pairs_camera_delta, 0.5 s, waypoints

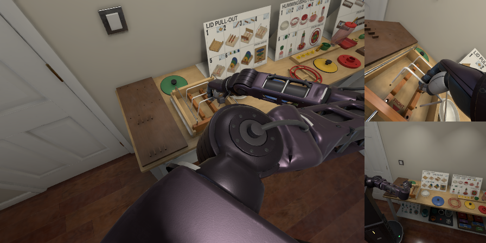R 123 -99 622, -5 48 87, -51 -76 39, 0, tips 13 34 104, 18 41 105, 4 41 104, -10 38 102, -23 43 92. Base. Head -56 59. Camera 620, 0 -51 -86

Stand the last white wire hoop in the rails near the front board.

position x=-1 y=+7 z=+13 rotation rx=+0.0 ry=+0.9 rz=+0.6 grip=+1 thumb thumb_x=+1 thumb_y=+6 thumb_z=-2 index index_x=-1 index_y=-5 index_z=-2 middle middle_x=+0 middle_y=-1 middle_z=+0 ring ring_x=+0 ring_y=-1 ring_z=+0 little little_x=+0 little_y=+0 little_z=+0 | base forward=+0 left=+0 turn_left=+0.0
